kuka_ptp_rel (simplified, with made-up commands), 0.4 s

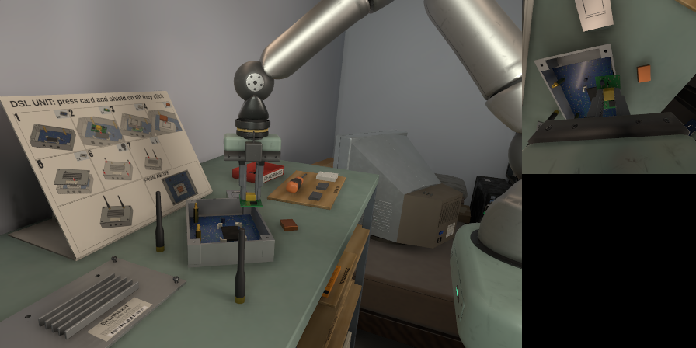R joints 29 36 42 108 -31 49 88, 529 31 82, 0 0 -100, -86 -51 0, 19. Torso joints 476. Base. Camera 228 651 322, 39 -88 -28, -91 -42 4

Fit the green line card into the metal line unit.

PTP_REL {A1 -6.37, A2 4.08, A3 -0.68, A4 -2.62, A5 -3.45, A6 -0.52, A7 1.60}
GRIP(0.0)
